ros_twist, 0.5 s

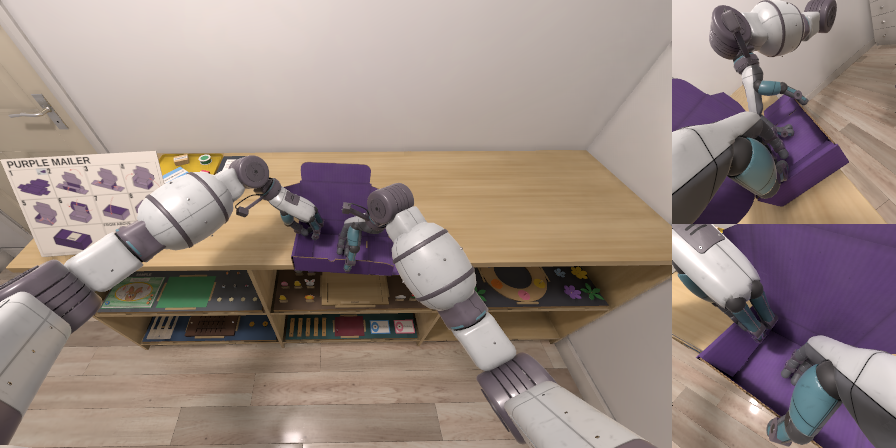R 591 -26 40, -44 28 -85, 90 14 -42, 68, tips 21 13 153, 30 104 155, 6 99 151. L 666 104 65, 8 -4 -100, 9 100 -3, 0, tips 23 -64 144, 30 -94 156, 6 -76 153. Base. Head 0 48. Camera 122 1 710, 67 0 -74, 0 -100 0

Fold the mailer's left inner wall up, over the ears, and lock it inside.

right_twist: {linear: {x: -0.002, y: 0.000, z: -0.001}, angular: {x: 0.00, y: 0.00, z: 0.00}}
right_gripper: {position: 0.085}
right_thumb: {thumb_x: 0.002, thumb_y: -0.004, thumb_z: 0.000}
right_index: {index_x: 0.000, index_y: 0.000, index_z: 0.000}
right_middle: {middle_x: 0.000, middle_y: 0.000, middle_z: 0.000}
left_twist: {linear: {x: 0.000, y: -0.002, z: -0.055}, angular: {x: -0.15, y: 0.00, z: -0.01}}
left_gripper: {position: 0.050}
left_thumb: {thumb_x: 0.001, thumb_y: 0.053, thumb_z: 0.001}
left_index: {index_x: 0.000, index_y: 0.012, index_z: -0.001}
left_middle: {middle_x: 0.000, middle_y: 0.003, middle_z: -0.001}
cmd_vel: {linear: {x: 0.000, y: 0.000}, angular: {z: -0.002}}
head: {pan: 0.00, tilt: 0.00}
